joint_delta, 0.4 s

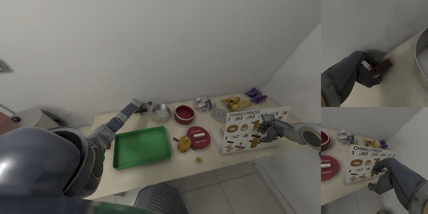R joints 75 68 -75 113 49 -84 41, 473 -325 313, 0 0 -100, 98 -21 0, 36, tips 15 21 124, 24 72 125, 6 72 125, -10 40 66, -21 39 59. L joints 41 44 -61 42 13 -42 44, 617 405 16, 0 0 -100, -85 -53 0, 41, tips 15 -19 125, 24 -75 125, 6 -75 125, -10 -40 66, -22 -39 60. Torso joints 702. Base. Head 20 49. Camera 107 26 761, 62 23 -75, 35 -94 0

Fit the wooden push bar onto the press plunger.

R501500500501500500500500t500500500i500500500m500500500r500500500l500500500 L499502501498505499496487t500492500i500506500m500507500r500500499l500500500 B500500500
